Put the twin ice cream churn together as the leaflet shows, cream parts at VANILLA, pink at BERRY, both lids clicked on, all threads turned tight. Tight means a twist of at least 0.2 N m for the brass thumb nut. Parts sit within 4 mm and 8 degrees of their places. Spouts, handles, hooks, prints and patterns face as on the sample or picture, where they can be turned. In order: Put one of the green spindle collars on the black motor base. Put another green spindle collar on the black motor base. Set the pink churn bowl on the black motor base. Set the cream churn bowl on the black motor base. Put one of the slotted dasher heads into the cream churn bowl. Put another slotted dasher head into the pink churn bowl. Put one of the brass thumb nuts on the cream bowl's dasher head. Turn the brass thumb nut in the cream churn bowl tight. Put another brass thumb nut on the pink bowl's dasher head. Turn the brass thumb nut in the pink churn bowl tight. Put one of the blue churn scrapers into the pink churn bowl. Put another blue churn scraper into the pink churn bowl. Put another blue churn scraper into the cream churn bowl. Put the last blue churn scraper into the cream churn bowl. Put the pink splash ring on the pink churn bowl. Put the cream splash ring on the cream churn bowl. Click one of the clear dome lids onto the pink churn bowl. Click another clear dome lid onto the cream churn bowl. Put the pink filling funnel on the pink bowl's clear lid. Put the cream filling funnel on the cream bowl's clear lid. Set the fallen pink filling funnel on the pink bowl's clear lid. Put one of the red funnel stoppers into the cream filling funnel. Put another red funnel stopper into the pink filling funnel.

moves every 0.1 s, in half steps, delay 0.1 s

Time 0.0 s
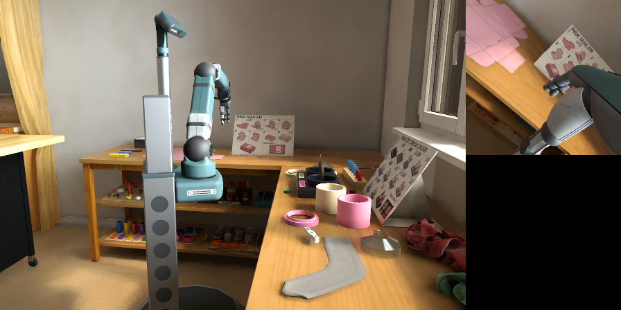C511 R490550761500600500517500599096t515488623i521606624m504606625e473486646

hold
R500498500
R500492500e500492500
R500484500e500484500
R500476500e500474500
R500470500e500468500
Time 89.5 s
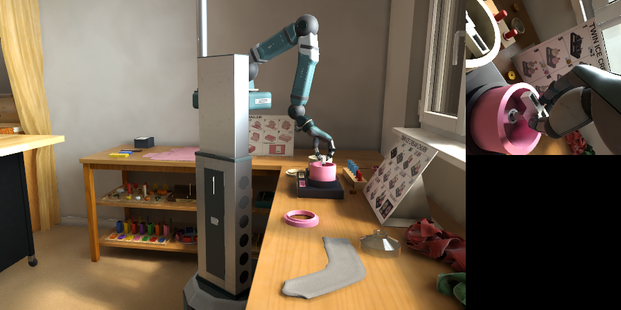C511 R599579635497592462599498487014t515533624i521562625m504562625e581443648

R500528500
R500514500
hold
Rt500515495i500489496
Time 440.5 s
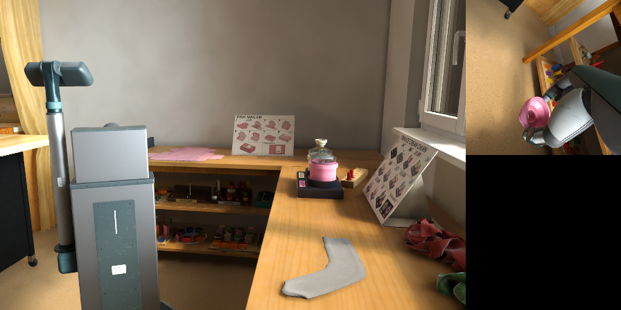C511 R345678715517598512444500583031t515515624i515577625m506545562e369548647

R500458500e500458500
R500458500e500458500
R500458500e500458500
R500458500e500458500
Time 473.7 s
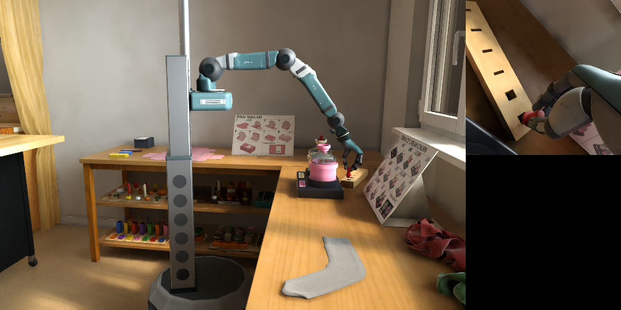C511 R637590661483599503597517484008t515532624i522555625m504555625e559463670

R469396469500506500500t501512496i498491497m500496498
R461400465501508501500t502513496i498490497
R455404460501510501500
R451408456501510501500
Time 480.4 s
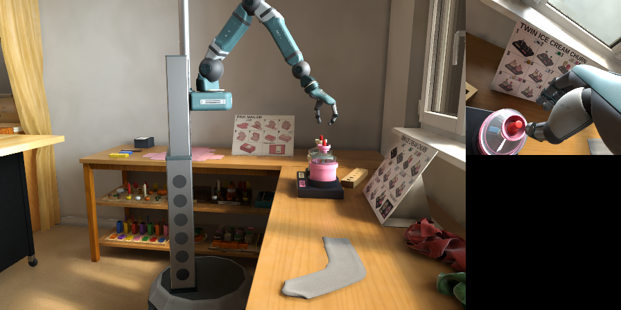C511 R597533632500599512583507445033t515523624i521570626m504570625e521411662

R437476481500510500500
R435490482500510500500
R448498486500508500500
R471502490
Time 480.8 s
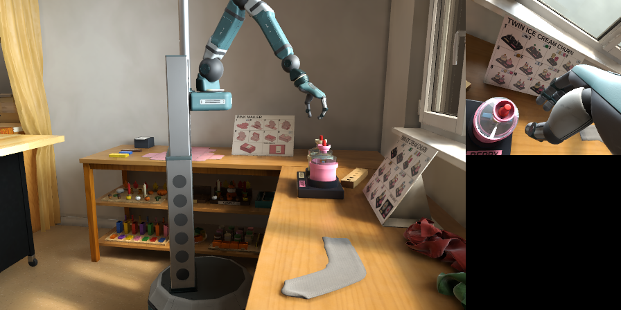C511 R585530629501599512579506439033t515523624i521570626m504570625e513406663

R491500495
R499500499
hold
hold
hold
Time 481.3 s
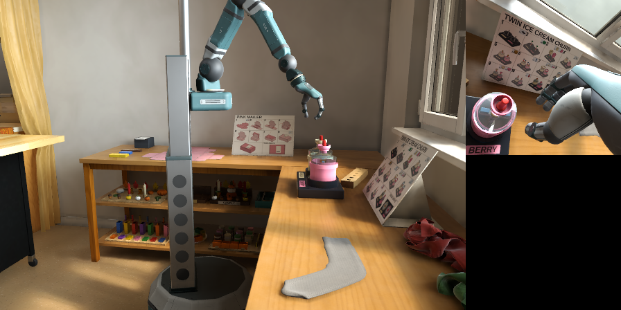C511 R584530628501599512579506439033t515523624i521570626m504570625e512406663

R500500497
hold
R500500500500500500500
R500500500
hold
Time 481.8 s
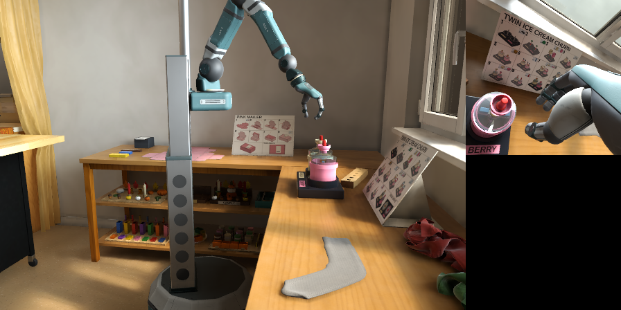C511 R584530628501599512579506439033t515523624i521570626m504570625e512406663

hold
hold
hold
hold
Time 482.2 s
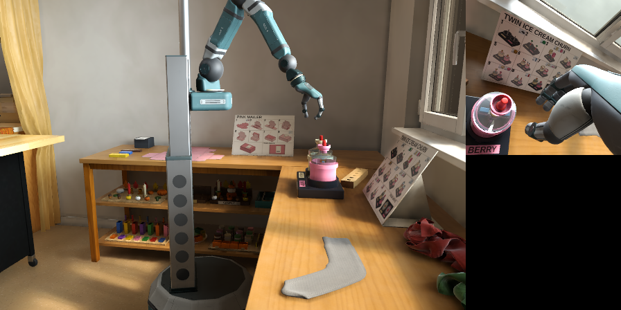C511 R584530628501599512579506439033t515523624i521570626m504570625e512406663

hold
hold
hold
hold
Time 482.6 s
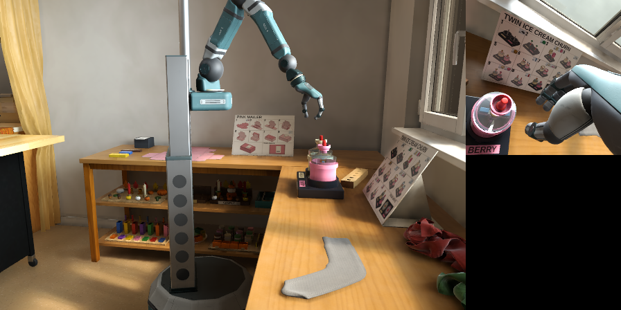C511 R584530628501599512579506439033t515523624i521570626m504570625e512406663

done
